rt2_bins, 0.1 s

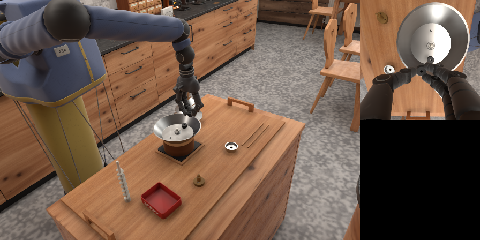R 746 80 207, 2 1 -100, -97 23 -2, 13, tips 0 -19 176, 15 18 178, -15 16 178. Base. Camera 1296 -821 863, -47 69 -55, 85 51 -8

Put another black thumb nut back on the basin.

0 120 112 127 128 128 128 254 128 128 128 128 128 128 128 128 128 128 128 128
